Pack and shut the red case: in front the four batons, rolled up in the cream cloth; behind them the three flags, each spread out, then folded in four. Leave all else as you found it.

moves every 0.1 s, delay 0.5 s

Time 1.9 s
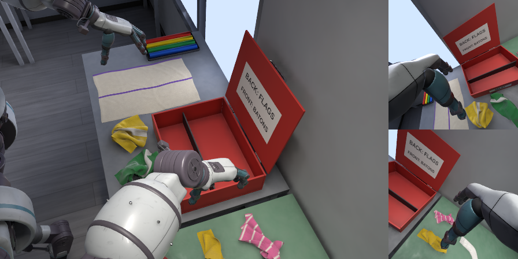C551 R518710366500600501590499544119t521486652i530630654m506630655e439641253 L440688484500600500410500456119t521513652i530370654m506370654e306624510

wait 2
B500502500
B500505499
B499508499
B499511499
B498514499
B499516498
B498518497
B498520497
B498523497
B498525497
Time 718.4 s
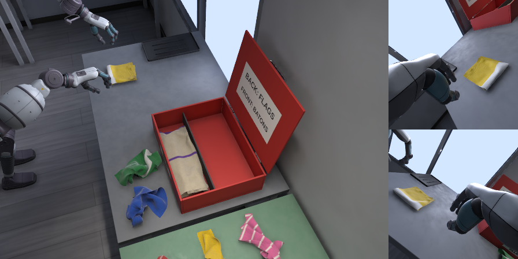C551 R388781537537591520579458545030t521533653i530583654m506583654e281744418 L379781629517598498402518510029t521467653i530417654m506417654e269692711

R499499500
R499499500 L499499500
L500499500
hold
hold
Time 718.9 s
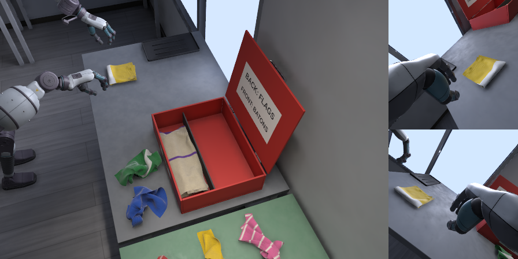C551 R387782536537591521579458545030t521533653i530583654m506583654e281743418 L379782629517598498402517509029t521467653i530417654m506417654e269692711

hold
R498499517499502504500t500497500i500503500m500503500
R497499535497503508500t500495500i500505500m500505500
R497499547495503511500
R498501548494503511500
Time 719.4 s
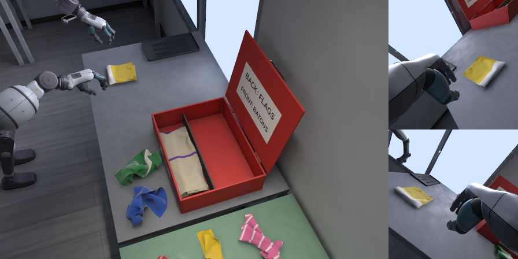C551 R387781536537591521579458545030t521533653i530583654m506583654e281742418 L378781629517598498402517509029t521467653i530417654m506417654e269691711

R498503547494503511500m500501500
R498504546495504510500
R500506544495504510500
R500508545495503511500
R501511544495503511500e534516554
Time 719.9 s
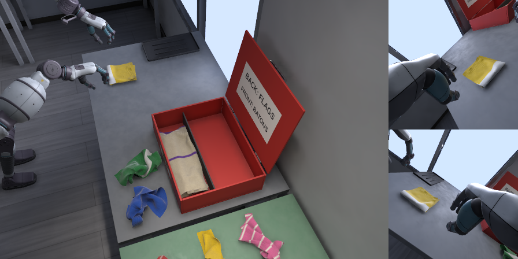C551 R386782552525596514585471543039t521528653i530588655m506588654e293757433 L378781629517598498402517509029t521467653i530417654m506417654e269691711

R501514544495503511500e531513553
R502519541495504510500e525511552
R503522538495504510500
R502531530495503510500
R502535522495503510500
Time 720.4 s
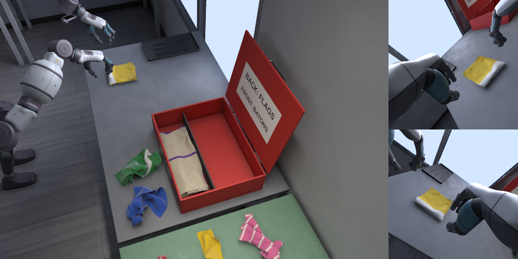C551 R384785574507600505591491540040t521528653i530588655m506588654e311770460 L378781629517598498402517509029t521467653i530417654m506417654e269692711

R502530511497502506500
R501520504
R500512499
R499507500
R500504500
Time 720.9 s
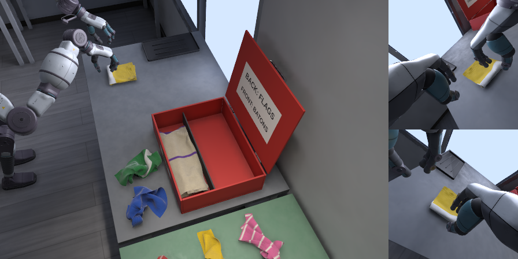C551 R385798590489599496593512534040t521528653i530588655m506588654e320775483 L378781629517598498402517509029t521467653i530417654m506417654e269692712

hold
hold
hold
hold
hold
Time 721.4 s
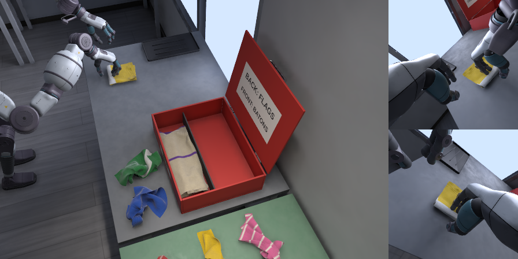C551 R385805591487599495593514533040t521528653i530588655m506588654e318777485 L378781629517598498402517509029t521467653i530417654m506417654e269692712

hold
R500501500
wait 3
R501501500
R501502500
hold
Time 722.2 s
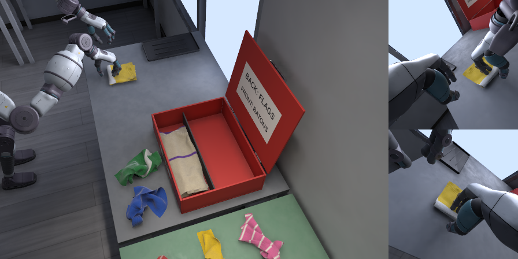C551 R385805591487599495593514533040t521528653i530588655m506588654e318777484 L378781629517598498402517509029t521467653i530417654m506417654e269692712

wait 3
R500501500
R500502500
hold
hold
R500502500
R500503500
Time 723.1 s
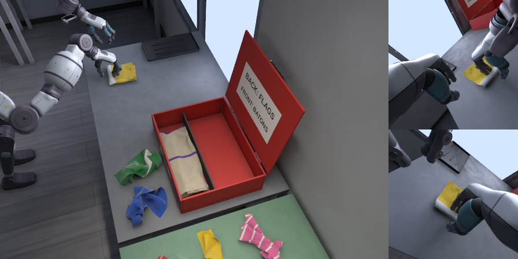C551 R385806591487599495593514533040t521528653i530588655m506588654e318777484 L378781629517598498402517509029t521467653i530417654m506417654e269692712

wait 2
R497502499
R493502498i500501501
R489502496
R484502494
R480503493
R477503492e493501486
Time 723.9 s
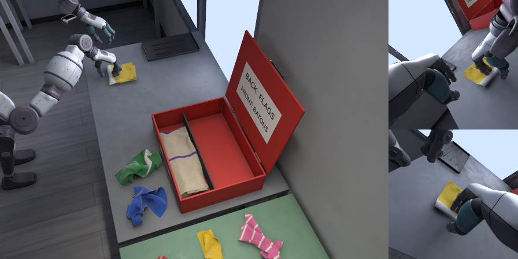C551 R385806591487599496593513533040t521528653i530588654m506588654e318778484 L378781629517598498402517509029t521467653i530417654m506417654e269692712

R475503491
R474503490
R473502490i500500499
R473503491
R474503491500500500500
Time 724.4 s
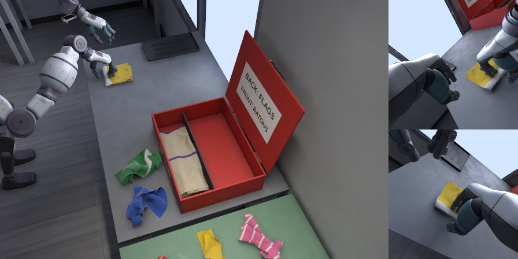C551 R377806589488599496593513533040t521528653i530589655m506588654e315779479 L378781629517598498402517509029t521467653i530417654m506417654e269692712

R476503491501500497500
R477504491503500492500
R477505492504500487500i500499500e478504473
R478506492506500484500e474504470
R480507493506500482500i500499501e471505471
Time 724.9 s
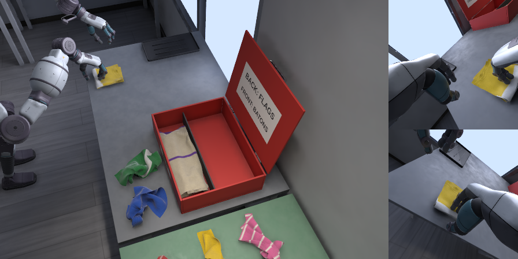C551 R364806584489599496594512533040t521528653i530589654m506588654e310780472 L378781629517598498402517509029t521467653i530417654m506417654e269692712

R482508494507500482500
R484508495507500482500
R487508496507500482500
R491507497506500484500
R495505499504500490500
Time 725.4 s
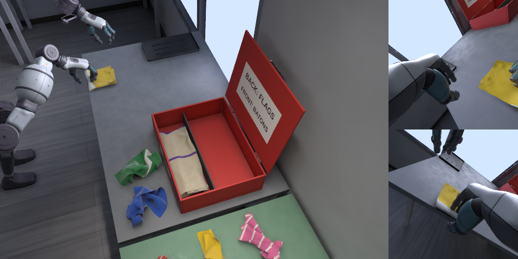C551 R355808581511599504594488533041t521528653i530588654m506588654e298783459 L378781629517598498402517509029t521467653i530417654m506417654e269692712

hold
R500502500500500499500i500500499
R500501500
hold
Rm501499501
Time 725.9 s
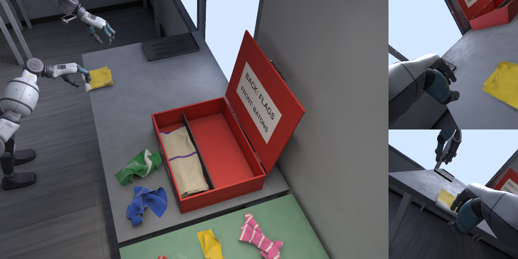C551 R351811579537592513587460530041t521528653i530588655m506589654e285786451 L378781629517598498402517509029t521467653i530417654m506417654e269692712

hold
R497501499m500498500
R495502498e500497496
R493502498500500500500
R493503497501500498500
R494502498503500493500
R496500498505500488500t501502500
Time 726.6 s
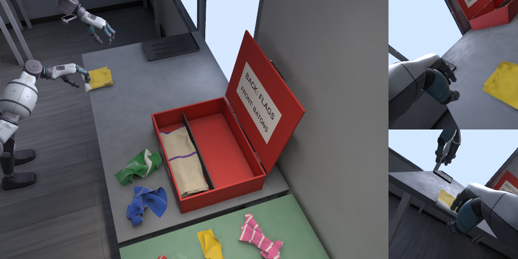C551 R351811579539591513586459530041t521528653i530588654m506589655e284787450 L378781629517598498402517509029t521467653i530417654m506417654e269692712

R499500500506500485500
R501501500506500483500t501505499i500498500m500498499
R502503501506500483500t500502500i500499501m500497500e479509497
R502504501506500483500t500503500i500497500m500497500
R502504501506500483500t500498500i500499500m500501500
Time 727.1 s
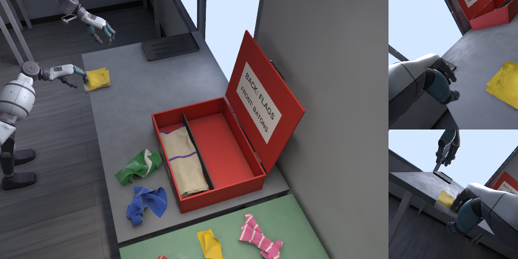C551 R348811578544588516583453529040t521528653i530588654m506587655e279787448 L378781629517598498402517509029t521467653i530417654m506417654e269692712

R502504501506500483500t500503500i500497500m500499500
R502503501506500483500t499500500i500499500e484510504
R502503501506500483500t500504500i500496500m500495500
R502502501504500488500t500504500i500495500m500495500
R502501501m500495500
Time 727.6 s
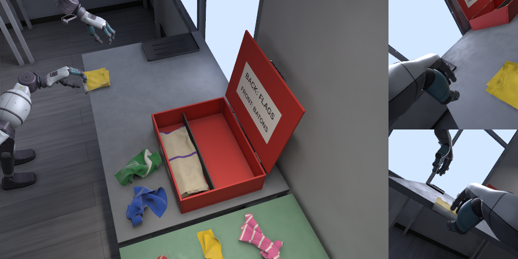C551 R350811579566571524567429524033t522532653i530586655m506584654e269792446 L378781629517598498402517509029t521467653i530417654m506417654e269692712

R503498500t500503500i500495500m500495500
R502498500t500503500i500495500m500495500
R502498501t500503500i500495500m500495500
R502499501t500504500i500496500
Rt500504500
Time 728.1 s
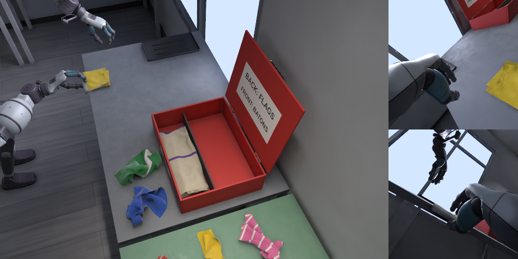C551 R351811580582550529547413517025t522535653i530581655m506580654e263796448 L378781629517598498402517509029t521467653i530417654m506417654e269692712

R501499500t499500500
Rt500504499i500496499m500498499
Rt500507498i500494498m500496499
Rt501508498i500494498
hold
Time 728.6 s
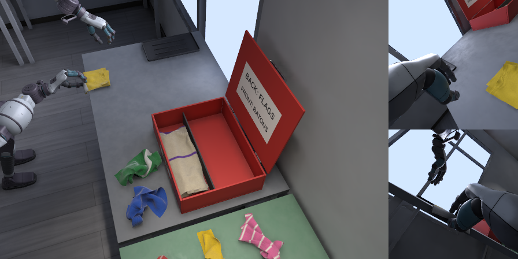C551 R352811580582550529547413517014t522540653i530574655m506574654e264796449 L378781629517598498402517509029t521467653i530417654m506417654e269692712

Rt501507498m500497499
hold
Rt501505499
Rt501504499i500497499
hold
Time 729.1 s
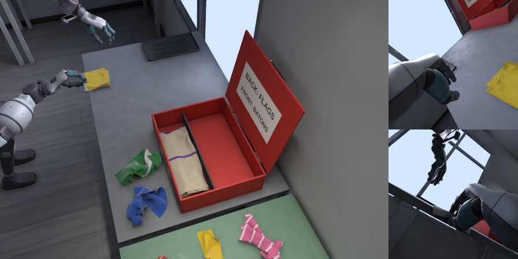C551 R353810580582550529547413517008t521543652i530571654m506571654e264796449 L378781629517598498402517509029t521467653i530417654m506417654e269692712

R499501500t501506498i500495499
hold
R499502500
Rt501506499
Rm500498500
hold
Ri499495499
Rt502506498m500497499
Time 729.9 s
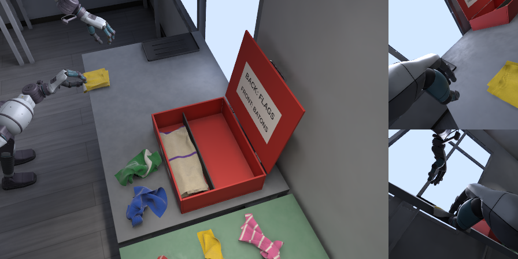C551 R352811580582550529547413517004t521545652i530569654m506570653e263796449 L378781629517598498402517509029t521467653i530417654m506417654e269692712

hold
Rt502507498i500495498
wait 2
R503489500499500502500 L492488507500498498500
R507477501498500505500 L483476513500497497500
R511469503498500506500e519491499 L476469519500496496500e470488520
R512470505498500506500e522491501 L472473520500496496500e468489520
R515472505498500506500e523492503 L472477521500496496500e466493521
R516473504498500506500e522493504 L471481521500496496500e464497521
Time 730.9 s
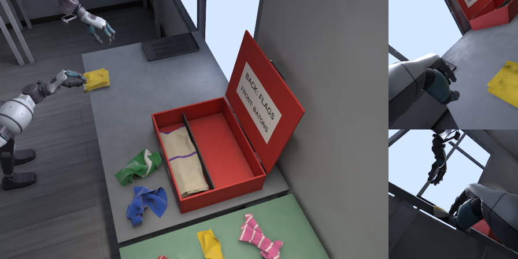C551 R352810580581551529548414517002t521546652i530568654m506569654e264796448 L378780629518598498402518509029t521467653i530417654m506417654e268692712

R516473505498500506500e523492505 L470482522500496496500e463498520
R515473504498500505500e525491506 L468483523501496496500e461499519
R515472504498500505500e526490506 L467484523500496497500e460501518
R514473504498500506500e526490507 L467487522500496497500e459503517
R514470504498500506500e526488508 L467486522500496496500e458503516
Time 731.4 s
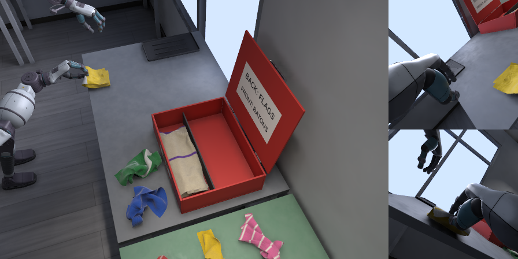C551 R359796582575560527557420520002t521546652i530568654m506569654e274792449 L364767639526597500403526502029t521467653i530417654m506417654e251688723

R513471504498500506500e526488509 L466489522501496496500
R512471504498500505500e526488509 L465490523500495496500
R510470504498500505500 L465492522500495497500
R509470503498500506500 L465493522500496497500
R508469502498500506500 L465494522501496496500
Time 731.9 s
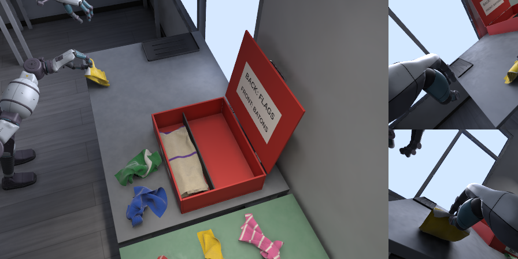C551 R366783584569568525564427523002t521546652i530568654m506569654e287787452 L348759651532595502406533495029t521467653i530417654m506417654e230689732

R507470502498500506500e525485511 L464496522500496496500
R505471502498500505500e523485511 L466497520500496496500
R503481501498500503500 L478499513
R501492500 L491500505
hold
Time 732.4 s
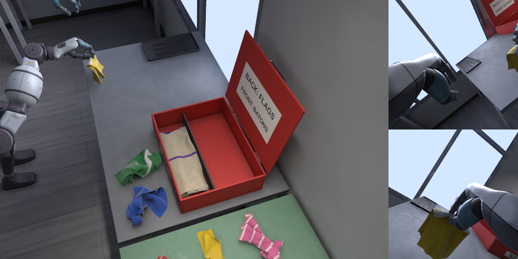C551 R371768585562575522571434525002t521546652i530568654m506569654e299781457 L331754662539592505409539488029t521467653i530417654m506417654e206694738

hold
hold
hold
hold
R499500501 L500501501
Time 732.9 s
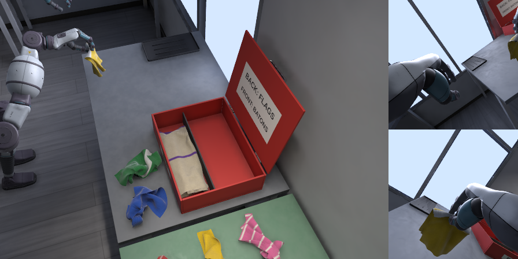C551 R372760585558579520574438527002t521546652i530568654m506569654e305776460 L322754667542590507411543485029t521467653i530417654m506417654e192698739

hold
hold
L500501500
hold
hold
